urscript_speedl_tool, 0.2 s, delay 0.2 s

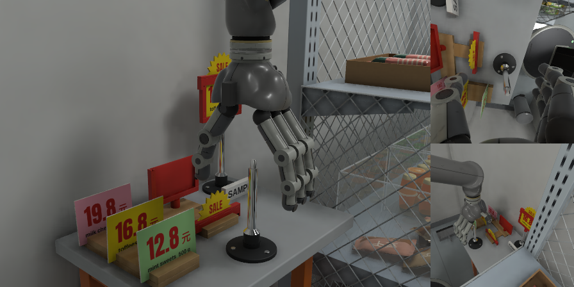R 50 245 660, 0 100 0, 83 0 -56, 144, tips 0 -85 177, 30 82 178, 0 82 179, -30 82 179. Base. Camera 363, 0 28 96, 100 0 0

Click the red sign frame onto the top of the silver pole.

speedl(in_tool([0.044, -0.073, -0.010, -0.05, 0.03, -1.35]), a=5)
rq_move(60)
set_thumb([0.000, 0.018, 0.000])
set_index([0.000, -0.040, 0.001])
set_middle([0.000, -0.038, 0.000])
set_ring([0.000, -0.039, 0.001])
set_base([0.000, 0.000, 0.00])
